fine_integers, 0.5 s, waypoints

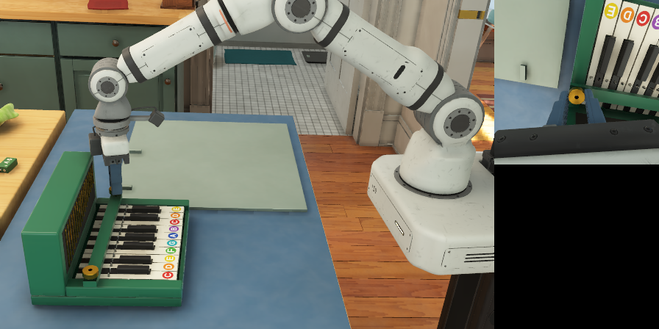R 738 -13 961, 0 1 -100, -18 98 1, 24. Camera 647 1046 1571, -15 -87 -47, -99 14 5
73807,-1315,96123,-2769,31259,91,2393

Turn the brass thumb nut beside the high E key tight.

73833,-1324,96093,-2770,31262,91,3893
